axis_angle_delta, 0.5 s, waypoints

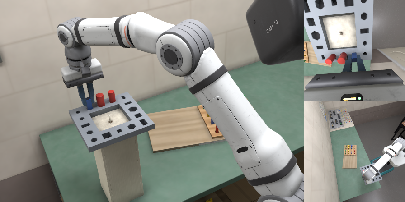R 666 195 1135, 1 -1 -100, 11 99 -1, 14. Camera -229 483 1738, 72 -41 -56, -54 -84 -7

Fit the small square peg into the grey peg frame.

position: 0.0 0.0 -0.1; gripper: 2.9
